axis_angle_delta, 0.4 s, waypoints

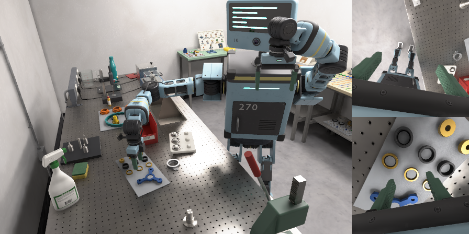R 394 -591 50, -2 1 -100, -100 3 2, 62. L 432 2 478, 0 0 -100, 0 -100 0, 110. Base. Camera 1373 -177 833, -87 -18 -46, -18 98 -5

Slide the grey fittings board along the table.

right position: -0.1 0.3 -2.9; rotation: -0.96 0.25 -0.10 0.5; gripper: 5.0
left position: 0.0 0.0 0.0
base: 0.0 0.0 0.0
